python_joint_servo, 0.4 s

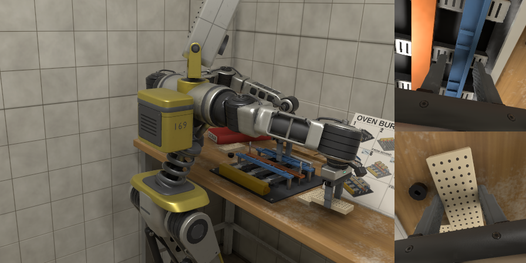R joints 101 88 -117 122 -99 76 -61, 318 -378 36, 0 0 -100, -100 -9 0, 49. L joints 94 -1 -106 74 -82 76 -16, 445 -66 59, 0 0 -100, 100 0 0, 39. Torso joints 424. Base. Camera -728 -1010 602, 59 75 -29, 79 -61 3
right.servo_j([1.763, 1.542, -2.048, 2.129, -1.724, 1.328, -1.060])
right.gripper.move(0.049)
left.servo_j([1.635, -0.017, -1.843, 1.297, -1.433, 1.324, -0.287])
left.gripper.move(0.039)
torso.move(0.424)
base.move(0.000, 0.000, 0.000)

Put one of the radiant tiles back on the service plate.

right.servo_j([1.780, 1.396, -1.984, 2.208, -1.671, 1.385, -1.139])
right.gripper.move(0.039)
left.servo_j([1.683, 0.025, -1.809, 1.342, -1.407, 1.367, -0.341])
